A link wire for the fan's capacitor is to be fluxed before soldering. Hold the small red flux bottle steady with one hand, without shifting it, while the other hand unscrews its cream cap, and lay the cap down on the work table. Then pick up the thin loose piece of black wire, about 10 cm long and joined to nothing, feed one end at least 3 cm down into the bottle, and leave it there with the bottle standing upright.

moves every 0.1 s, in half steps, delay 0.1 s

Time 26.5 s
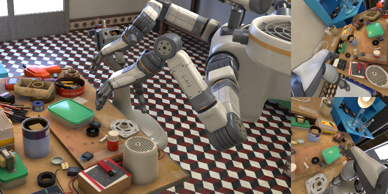C527 R476643571499600499402499517096t515488623i521606624m504606625r487607622l472604602e517597634 L490628485499600500599501483096t515512623i521394624m504394625r487393622l472396602e557626459

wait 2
Li501500500r500511501l500502501
Li502500500m501500500r500542494l502524507
Li502500500m502500500r502563467l506554496
Lr503549448l507560467
Ll505536455
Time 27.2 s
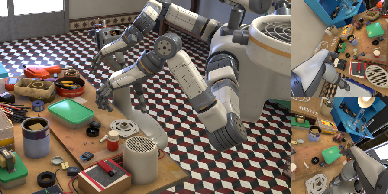C527 R476643571499600499402499517096t515488623i521606624m504606625r487607622l472604602e517597634 L490628485499600500599501483096t515512623i523395624m505394625r488440612l475426609e557626459

Ll501509466
Ll500499485
Lr500500498l500499496
Lr500499496l500499498
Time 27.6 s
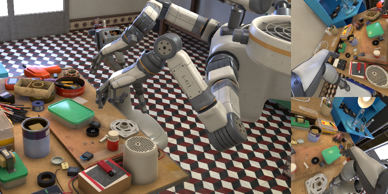C527 R476643571499600499402499517096t515488623i521606624m504606625r487607622l472604602e517597634 L490628485499600500599501483096t515512623i523394624m506394625r490461570l479462562e557626459

Ri501500500r500489501l500498501
Ri502500500m501500500r500458494l502476507 L500500500r500500498
Rm502500500r502437467l506446496 Lr500500499
Rm502500500r503451448l507440467
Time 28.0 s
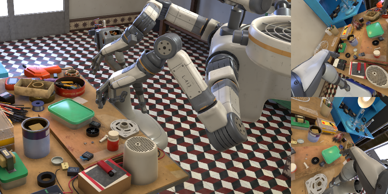C527 R476643571499600499402499517096t515488623i522605624m504606625r487588622l472596606e517597634 L490628485499600500599501483096t515512623i523394624m506394625r490460567l478461560e557626459

Ri501500500l505464455
Rl501491466
Rl500501485
Rt500501500i500499500m500499500r500501495 Lt500499500i500501500m500501500
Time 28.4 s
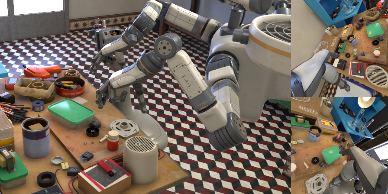C527 R476643571499600499402499517096t515488623i524605624m506606625r490539571l479538565e517597634 L490628485499600500599501483096t515512623i523394624m506394625r490460566l478461560e557626459

R504510494494504502500t500512501i500485501m500488500 L499510509506510504500t500488501i500515501m500512500
R512526484483510507500i500485501 L495528523514524512500
R519548473473516513500t500514501i500488500m500488500 L490546535521536520500t500487501i501512500m500512500
R526566462462524519500t500512500m500488500 L486558547527546525500t500489500i501511500m500512500
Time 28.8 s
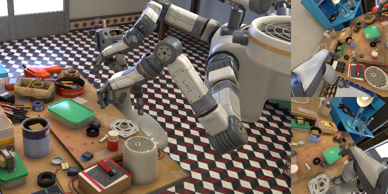C527 R477645569497600494402498521082t515498624i524592626m506597625r490540566l479539560e517598634 L490630488495600505597506475082t515503624i523407625m506404625r490460566l478461560e559630460

R531578454454528521500t500506500i500495500m500490500 L485564551531554526500t500488500i500512500m500512500
R536584448450528522500t500505500i500495500m500495500 L485566551532554527500t500488500i500511500m500512500
R538586448448530521500t500505500i500497500l500501499 L483564552533554529500t500490500i500505500m500505500
R536586448448530521500t501517499i500493500m500494499r500500498l501501498 L483562550530556528500t500497500i500503500m500505500
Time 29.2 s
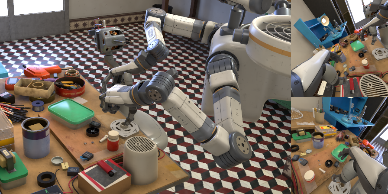C527 R483661558478591466409493540062t515508624i524585625m506585625r490540566l479539560e514612633 L486643499483594531578532446053t515488624i524421625m506418625r490460566l478461560e565644465

R534580449452528522500t500505500i500496500m500496500r500500499l500500499 L484556547521558527500t500498500m500504500
R531572452456526521500t500496500i500501500m501500500r500500501l500500501e501546424 L488548546512560523500t500497500i500503500l501500499
R525558460463522516500i500503500m500503500r500500501l500500501e497496413 L489538544502562520500t500498500i500501500l501500500
R515540474474516511500m500502500e500484422 L492530540494564519500
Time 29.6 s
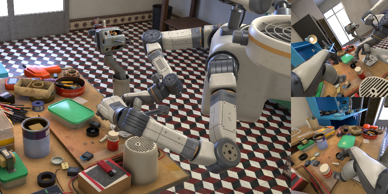C527 R490678546456570443420498560051t515515624i524581625m506581625r490540565l479539559e514630620 L483655512486583553542554427044t515483625i524425625m506424625r490460566l479461560e558651469

R508522487485510505500e502492455 L495520537484562516500i500499500
Re501498483 L498510534475560514500e414480520
R500502500498502501500 L498506532471560516500
R500500500500500500500 L498504534471558514500e418480533
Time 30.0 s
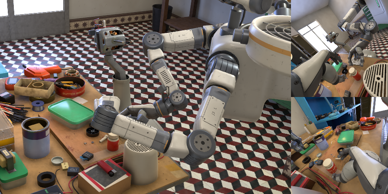C527 R491683542447559439425501566058t515511624i524583625m506583625r490540566l479539560e514627609 L482660520500588548496547412042t515482625i524425625m506424625r490460566l479461560e540646471

R500500500 L500502534469558514500e427466528
L502502533469558514500e435462527
L500502534469558514500e437458531
L500502534471556514500e442460536
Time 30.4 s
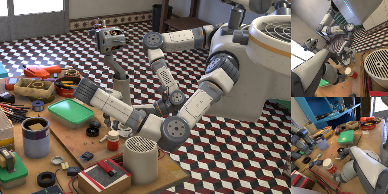C527 R491683542447559439425501566058t515511624i524583625m506583625r490540566l479539560e514628609 L483661527506597524451524416042t515482625i524424625m506424625r490460566l479461560e524640478

L502502531475552512500e452462533
L502504525480542511500e466466524
L501502516485528507500e480474515
hold
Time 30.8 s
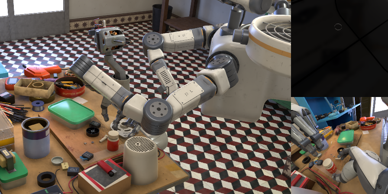C527 R491684542447559439425501566058t515511624i524583625m506583625r490540566l479539560e514628609 L483662532501600503422503438042t515482625i524424625m506424625r490460566l479461560e514632484

hold
L500502500500500500500
L500500500
R496506495 L501506502500512500500
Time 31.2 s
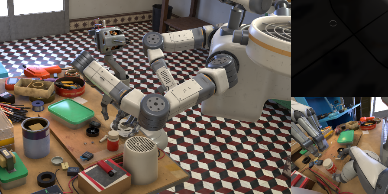C527 R491683543447559439425501566058t515511624i524583625m506583625r490540566l479539560e514628609 L483662533500600500418500443042t515482625i524424625m506424625r490460566l479461560e512630485

R489514487 L501514502502530499500
R485520480 L499522503502546499500
R482520478 L499526503500556500500
R483520480 L499530504500562500500
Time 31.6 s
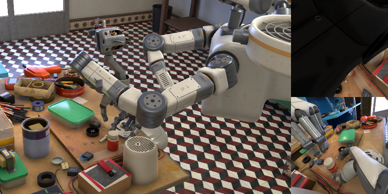C527 R489686540447559439425501566058t515511624i524583625m506583625r490540566l479539560e515629607 L483665533500600500408500460042t515482625i524424625m506424625r490460566l479461560e510629488

R486520482e505504477 L499530504502562499500
R486518483 L501528504502562499500
R486514483 L501528502500562500500
R491512490 L499530503500554500500
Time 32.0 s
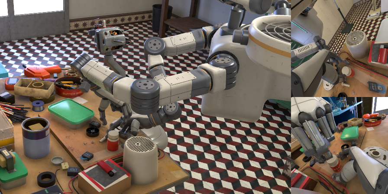C527 R486690536447559439425501566058t515511624i524583625m506583625r490540566l479539560e516631603 L483671534500600500400500506042t515482625i524424625m506424625r490460566l479461560e505622494

L499530504500538500500e491490518
R500500500 L501530504500522500500e494492513
L500530500500510500500e496496508
L500522500e497500505
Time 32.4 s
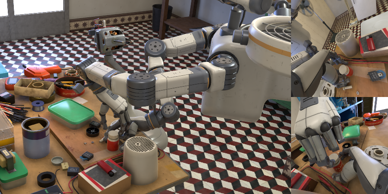C527 R485691534447559439425501566058t515511624i524583625m506583625r490540566l479539560e516631602 L483679534500600500407500537042t515482625i524424625m506424625r490460566l479461560e503620499

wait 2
L500500500
hold
Rt500506500i500495500m500495500 Lt500495500i500505500m501505500
hold
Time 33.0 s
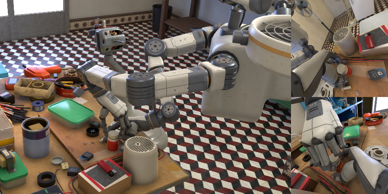C527 R485692534447559439425501566057t515511624i524583625m506583625r490540566l479539560e516632602 L483681534500600500407500537042t515482625i524425625m506425625r490460566l479461560e503620499

Ri500495500m500495500 Lt500495500i500505500m500505500
Rt500504500i500495500m500495500 Lt500495500i500505500m500505500
Rt500504500i500495500m500495500 Lt500495500i500505500m500505500
Rt500504500i500495500m500495500 Lt500501500i500505500m500500499
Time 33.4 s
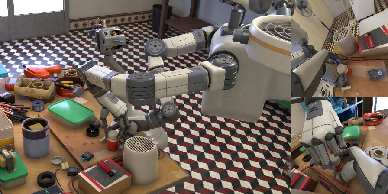C527 R485692534447559439425501566045t515517624i524577625m506577625r490540566l479539560e516632602 L483681534500600500407500537032t515477625i524431625m506430626r490460566l479461560e503620499

Rt500504500i500495500m500495500 Lt500491498i499503499m500504498l500500499
Rt500504500i500500499m500495500 Lt502476493i498510497m499511496r500500498l500500498
Rt500504500i500501500m500495500 Lt503469490i498512496m499514495r500500497l500500497
Rt500507499i500496500m500497499 Lt503472490i498513496r500500497
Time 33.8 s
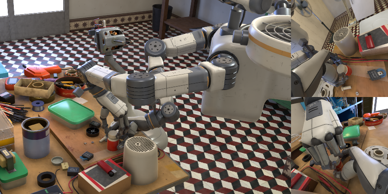C527 R485692534447559439425501566036t515521625i524573625m506571626r490540566l479539560e516632602 L483681534500600500407500537028t515475624i523433625m506431625r490460565l479461558e503620499

Rt501520494i499488498m500491496r500500498l500500498 Lm500515495r500500497l501500497
Rt502523494i499487498m500489496r500500497l501500497 Lt502473491r500500497
Rt502525493i498487497m499488496r500500497 Li499514496r500500497l500500498
Rt503526492i498486496m499487495r500500497l501501497 Lr500500497l500500498
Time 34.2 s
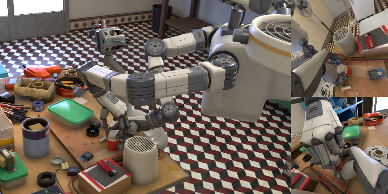C527 R485692534447559439425501566033t515523624i524571625m507570625r490540564l479539558e516632602 L483681534500600500407500537027t516474624i523433625m506431625r490460561l479460555e503620499

Rr500500497
Rr500500497l500500498 Li497512496r500499498l500499498
Ri499487497m500488496r500500497l500500498
L500500500500492500500
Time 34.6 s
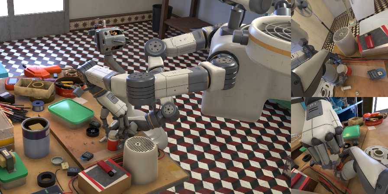C527 R485692534447559439425501566032t515523624i523571625m506570625r490540561l479540555e516632602 L483681534500600500407500537027t515474624i525434625m506431625r491460559l479460553e503620499

Rr500501497l500501498 L498500501500476500500r499499499l500499499e504488492
L498500501501460502500
L500500500501446502500t504471490i498514496m499517494r500499499l500499499
Rt503527491i498485496m499486495r499501499l500501499 L500500500500436500500t507468488i498515495m499520492r500499499e515500470
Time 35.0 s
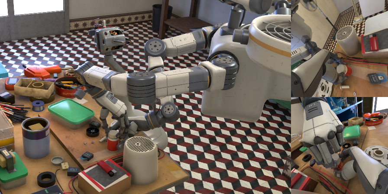C527 R485692535447559439425501566032t515524624i524572625m506570625r491541557l479541552e516631602 L483681534500600500402500521027t512474624i524434625m507430626r490459557l478459552e503618497

Rt504530489i498482495m499484493 L498500501500428500500t510465486i498516495m499522491
Rt505533487i497480494m499481492r500502499 L498500501500426500500t513463484i497516494m498524489r500499499
R499502498t506534487i497479494m499480492 L498502501501424502500r500499499
Ri497478493m500480491 L499502503501420502500t515464485i497512496m498525489
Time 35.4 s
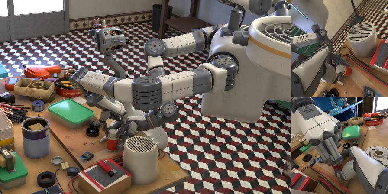C527 R484691535447559439425502566031t516526623i524574626m506571626r490542556l478542551e516632603 L483680534500600499406500465018t513468623i523442623m506429626r490458556l478458551e509619487

Rt500531488i498475492 L497502503501414502500t500476488i499506498m500521492
Rt495530488i498473492m500481492r499501500 L496502501501408502500t499485492i499511496m500509497
Rt492531488m499482493 L494502500501406502500e559492443
L493502498499412503500
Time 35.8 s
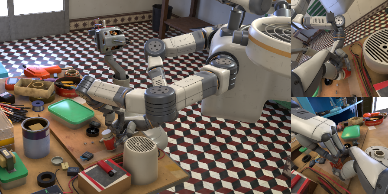C527 R483692535447559439425502566031t524527623i523575626m506570624r490543556l478542551e516632603 L484680535501600500440500420000t519449617i523442623m506446619r490457556l478458551e517620477

L493504498499446503500m499505499
Rt491531488i499474492m501483494 L495504497501480502500t501485492i497515495m499508498
Rt490531488 Li497516495
Lt500489496i498514496m500505500r499499499l500499498
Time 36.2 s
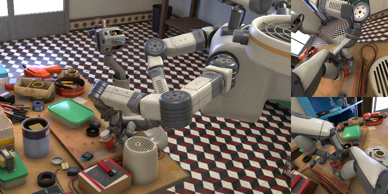C527 R483691534447559439425502566031t523526623i523575626m505569624r490543556l478542551e516631602 L484680535501600500477500403000t518449616i523443623m506450619r490457556l478458551e525618471

Lt500495498i499510497m500500502r500499498
R500500500500500500500t492531488i498476493m499481492 L500500500500500500500t499502501i500506499m500496504r500499498
Lt498508503i501503500m501493505r500499498l500499498
Lt497511504i501500501m501491505r499499500l500500501
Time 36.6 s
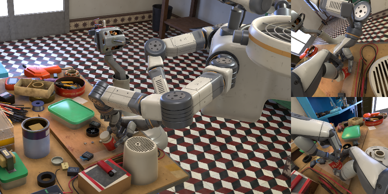C527 R483691535447558439425502567031t517526624i524573626m507570625r490543556l478542551e516631603 L484680534501600500478501402000t518452619i523444625m505453620r490456554l478457549e526618470

Lr500501503l501502503
Lr500502505l501502504
Li500501500l501502504
Lt500488495i498508497m500499501r500501503
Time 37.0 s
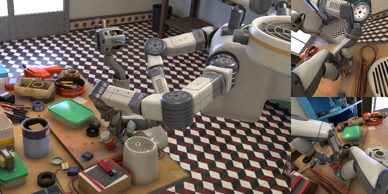C527 R483691535447558439426502567031t516526624i524573626m507571625r490543556l478542551e516631603 L484680534501600500478501402000t516461622i524443626m506451621r490458557l478459552e526618470

Lt503474488i497514494m500505498r500500501
Lt504470483i497515492m499509496r500499499l500500499
Lt502480489i498510495m499505498r500499497l500499498
L496502501t501487493i498507497m499501500r500500498
